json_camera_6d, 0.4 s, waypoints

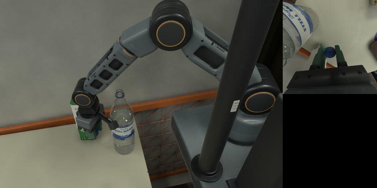R -172 134 878, 1 74 67, -38 62 -68, 31. Camera 850, -1 -74 -67
{"arm": {"position": [-0.172, 0.134, 0.878], "rotation": [0.925, 0.250, -0.286, -0.380, 0.624, -0.683], "gripper": 0.031}}

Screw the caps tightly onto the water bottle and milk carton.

{"arm": {"position": [-0.164, 0.056, 0.813], "rotation": [0.964, -0.192, 0.186, 0.267, 0.646, -0.715], "gripper": 0.000}}
